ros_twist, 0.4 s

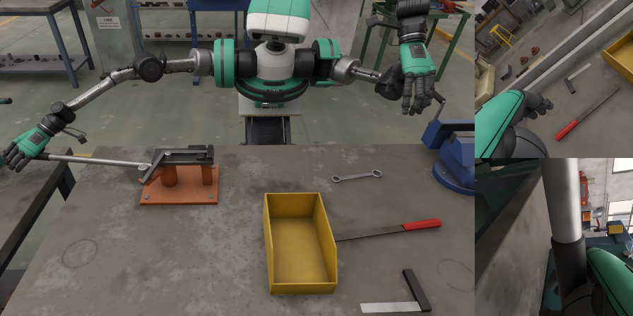R 500 -878 49, 13 -71 -69, 98 -2 21, 22, tips 15 28 125, 21 65 125, 4 65 125, -12 65 122, -27 68 109. L 568 263 326, 1 0 -100, -100 0 -1, 96, tips 15 12 123, 21 -106 124, 4 -106 125, -13 -107 122, -28 -104 102. Camera 1270 -167 707, -77 1 -64, 1 100 0

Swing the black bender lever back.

right_twist: {linear: {x: -0.001, y: 0.000, z: -0.002}, angular: {x: 0.00, y: 0.00, z: 0.00}}
right_gripper: {position: 0.007}
right_thumb: {thumb_x: 0.000, thumb_y: 0.000, thumb_z: 0.000}
right_index: {index_x: 0.000, index_y: 0.000, index_z: 0.000}
right_middle: {middle_x: 0.000, middle_y: 0.000, middle_z: 0.000}
right_ring: {ring_x: 0.000, ring_y: 0.000, ring_z: 0.000}
right_little: {little_x: 0.000, little_y: 0.000, little_z: 0.000}
left_twist: {linear: {x: 0.000, y: 0.002, z: 0.000}, angular: {x: 0.00, y: 0.00, z: 0.00}}
left_gripper: {position: 0.096}
left_thumb: {thumb_x: 0.000, thumb_y: 0.000, thumb_z: 0.000}
left_index: {index_x: 0.000, index_y: 0.000, index_z: 0.000}
left_middle: {middle_x: 0.000, middle_y: 0.000, middle_z: 0.000}
left_ring: {ring_x: 0.000, ring_y: 0.000, ring_z: 0.000}
left_little: {little_x: 0.000, little_y: 0.000, little_z: 0.000}
